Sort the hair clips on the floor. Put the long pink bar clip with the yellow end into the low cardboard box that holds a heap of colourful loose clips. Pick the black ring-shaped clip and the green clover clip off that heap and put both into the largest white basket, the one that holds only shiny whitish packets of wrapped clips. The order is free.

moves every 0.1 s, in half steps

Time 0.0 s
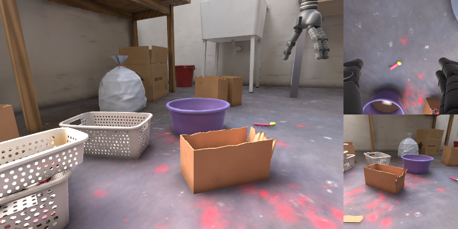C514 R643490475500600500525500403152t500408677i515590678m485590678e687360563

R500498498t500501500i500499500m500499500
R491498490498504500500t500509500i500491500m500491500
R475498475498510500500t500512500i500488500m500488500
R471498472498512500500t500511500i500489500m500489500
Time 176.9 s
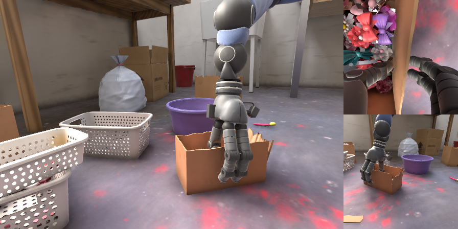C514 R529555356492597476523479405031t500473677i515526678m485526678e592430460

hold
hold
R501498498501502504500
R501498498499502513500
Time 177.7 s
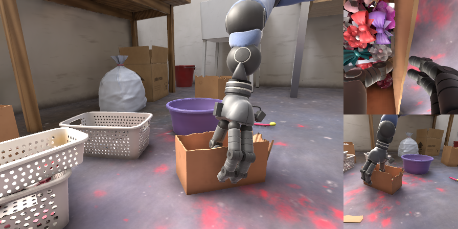C514 R528554355478594475524480405031t500472676i515526678m485526678e594431466

R498492499497502511500t500501500
R496492499498500509500
R496494499498500507500
R496496499499500504500
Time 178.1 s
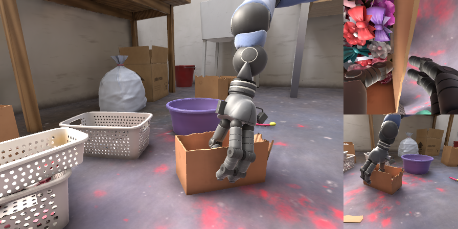C514 R527553355471592473524480405031t500473676i515526678m485526678e595432469

R496494499
R496494499499500502500
R498494499
R500496498500500502500
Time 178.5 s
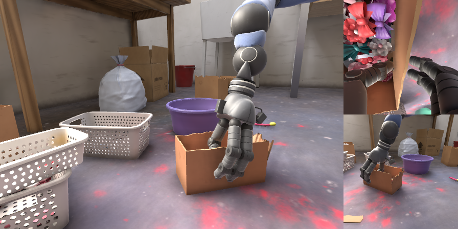C514 R527553355470591473524480405030t500473676i515526678m485526678e595432470

hold
hold
hold
R498496499t500501501
R496496499
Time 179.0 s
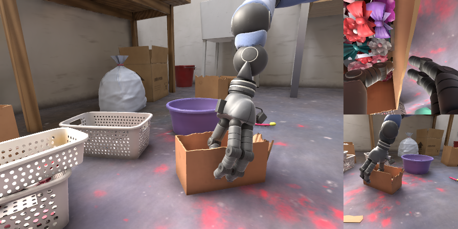C514 R526553355469591473525480405030t500473677i515526678m485526678e595432469

R496494499
R493494498
R493494498
R500496500t500500499
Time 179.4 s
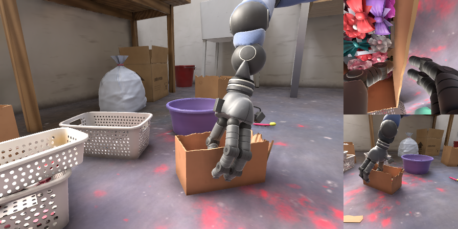C514 R525552354469591473525480405030t500473677i515526678m485526678e595432469

hold
R502500500
hold
hold
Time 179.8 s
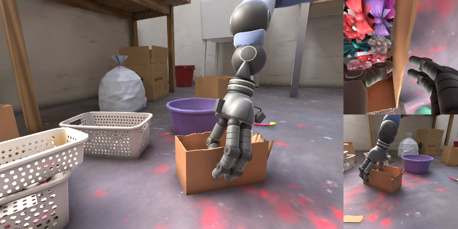C514 R525552354469591473525480405030t500473676i515526678m485526678e595432469

hold
R498496500
R496494499
R496494499499500502500
